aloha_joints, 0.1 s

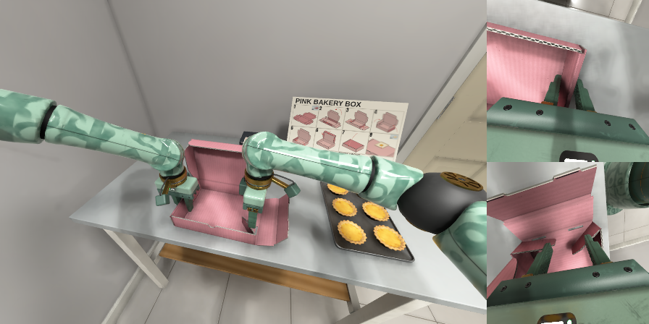R joints 98 5 -88 84 124 -111 29, 481 42 55, -6 1 -100, -100 6 7, 61. L joints -46 137 36 110 121 -63 66, 488 273 18, 0 0 -100, 3 100 0, 26. Torso joints 229. Base. Head 12 37. Camera 198 17 456, 78 16 -61, 20 -98 0
[-0.805, 2.394, 0.623, 1.911, 2.105, -1.093, 1.158, 0.24, 1.705, 0.081, -1.533, 1.464, 2.172, -1.937, 0.505, 0.56, 0.229, 0.000, 0.000, 0.000, 0.205, 0.651]

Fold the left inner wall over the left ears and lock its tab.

[-0.806, 2.394, 0.626, 1.906, 2.112, -1.095, 1.151, 0.23, 1.692, 0.080, -1.543, 1.460, 2.143, -1.930, 0.504, 0.57, 0.229, 0.000, 0.000, 0.000, 0.205, 0.651]
